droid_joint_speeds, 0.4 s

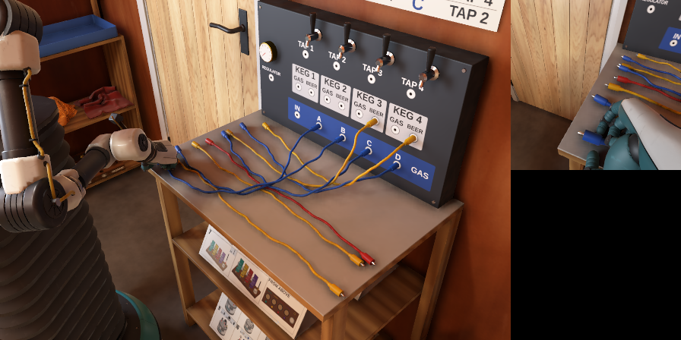R joints -35 14 120 0 -39 56, 297 -266 -3, 26 38 -89, 83 -56 1, 13, tips 17 27 106, 17 67 108, 7 43 74, -10 40 66, -21 39 59. Torso joints 382. Base. Camera -680 -861 754, 78 24 -58, 27 -96 -4

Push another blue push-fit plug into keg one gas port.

[-0.01, 0.00, 0.00, 0.00, 0.01, 0.00, 0.87, 0.001, 0.006, -0.001, 0.000, -0.008, 0.000, 0.000, 0.000, 0.000, 0.000, 0.000, 0.000, 0.000, 0.000, 0.000, 0.000, 0.000, 0.000, 0.000]
